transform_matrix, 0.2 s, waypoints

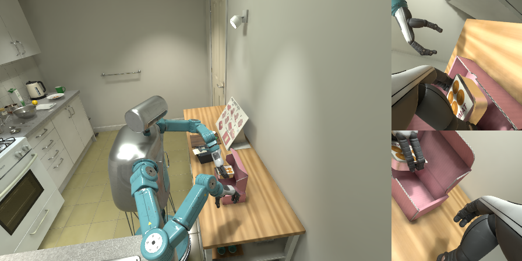R 440 -303 130, 0 0 -100, 97 25 0, 66, tips 15 6 124, 21 87 126, 4 87 125. L 492 -64 101, 42 -1 -91, 1 100 -1, 72, tips 15 -5 125, 21 -92 126, 4 -93 125. Base. Camera 268 -893 911, 7 85 -52, 99 -13 -6
right matrix: -0.252 0.968 -0.001 0.440 0.968 0.252 -0.001 -0.303 -0.001 -0.001 -1.000 0.130; gripper: 0.066; thumb: 0.015 0.006 0.124; index: 0.021 0.087 0.126; middle: 0.004 0.087 0.125
left matrix: -0.905 0.007 0.424 0.492 0.004 1.000 -0.008 -0.064 -0.425 -0.005 -0.905 0.101; gripper: 0.072; thumb: 0.015 -0.005 0.125; index: 0.021 -0.092 0.126; middle: 0.004 -0.093 0.125
base: 0.000 0.000 0.000

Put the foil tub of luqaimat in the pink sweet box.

right matrix: -0.253 0.968 -0.001 0.440 0.968 0.253 -0.001 -0.302 -0.001 -0.001 -1.000 0.130; middle: 0.004 0.088 0.125
left matrix: -0.905 0.008 0.426 0.507 0.005 1.000 -0.009 -0.064 -0.426 -0.006 -0.905 0.072; gripper: 0.057; thumb: 0.016 -0.015 0.125; index: 0.021 -0.086 0.127; middle: 0.004 -0.089 0.125
